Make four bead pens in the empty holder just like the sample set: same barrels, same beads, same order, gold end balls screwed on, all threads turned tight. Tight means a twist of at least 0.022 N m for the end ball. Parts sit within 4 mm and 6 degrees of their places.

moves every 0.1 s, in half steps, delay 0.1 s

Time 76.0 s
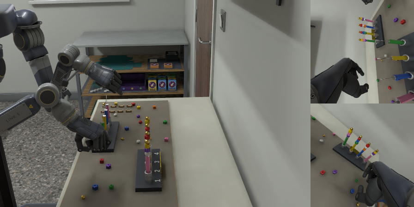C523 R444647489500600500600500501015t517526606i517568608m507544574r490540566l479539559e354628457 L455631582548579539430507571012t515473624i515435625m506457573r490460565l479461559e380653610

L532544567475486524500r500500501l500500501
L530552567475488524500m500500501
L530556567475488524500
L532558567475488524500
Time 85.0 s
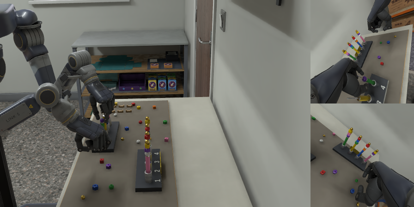C523 R444647489500600500600500501015t517526606i517568608m507544574r490540566l479539559e354628457 L441645549500600500423500563016t515475625i515431626m507457574r490459564l479460558e383650601

L500468502
L502450502500498498500
L505438505499496494500
L513444507494492487500
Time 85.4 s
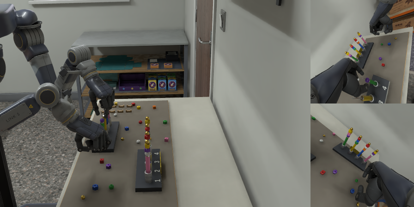C523 R444647489500600500600500501015t517526606i517568608m507544574r490540566l479539559e354628457 L442636549501600500422501562016t515475625i515431626m507457574r490459566l478461559e389646597

L522458510491486482500
L528470513488482475500
L530478516487482471500
L529482518487482469500
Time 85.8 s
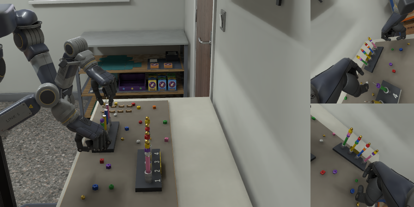C523 R444647489500600500600500501015t517526606i517568608m507544574r490540566l479539559e354628457 L448628551517598493417518553016t515475625i515431626m507457574r490459566l478461559e388647599

L531480518487482469500
L529478520488484467500
L527476519488486467500
L525474521488488467500
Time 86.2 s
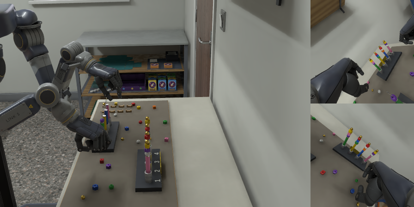C523 R444647489500600500600500501015t517526606i517568608m507544574r490540566l479539559e354628457 L456623554541590488418542539016t515475625i515431626m507457574r490459566l478461559e382651604

L524474523490490466500
L522474522491490464500
L518472522491492464500
L516472521493496464500
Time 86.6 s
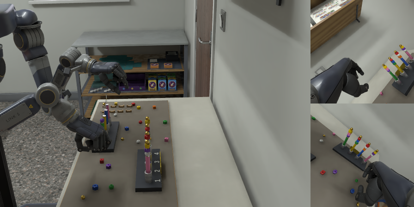C523 R444647490500600500600500501015t517526606i517568608m507544574r490540566l479539559e354628457 L463617558564576486430565529016t515475625i515431626m507457574r490459566l478461559e374654610

L514472521493496464500
L512472521493498462500
L510472520495502462500
L507474520497504463500
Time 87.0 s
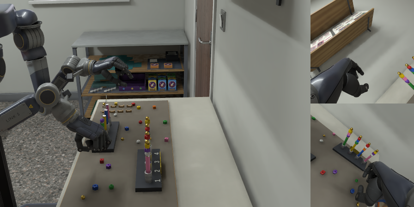C523 R444647489500600500600500501015t517526606i517568608m507544574r490540566l479539559e354628457 L467609562582554483450583524016t515475625i515431626m507457574r490459566l478461559e367656616

L505476519499506461500
L501478516503508462500
L497480514504510466500
L496486511502508476500
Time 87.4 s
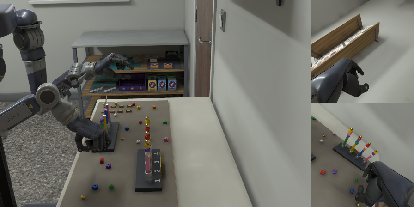C523 R444647490500600500600500501015t517526606i517568608m507544574r490540566l479539559e354628457 L468603566593530479476593527016t515475625i515431626m507457574r490459566l478461559e361657620

L497490507503506484500
L497492506503506486500
L497494506502506488500
L497494506502504488500
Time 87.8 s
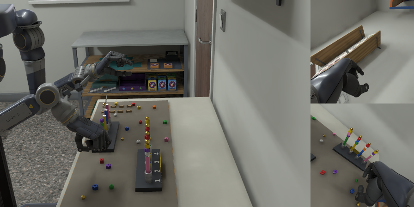C523 R444647489500600500600500501015t517526606i517568608m507544574r490540566l479539559e354628457 L468601567595518475490595530016t515475625i515431626m507457574r490459566l478461559e360657621

L497494507504504489500e508500520
L497494506504506489500e513500529
L497496507504508489500
L495500507506508489500
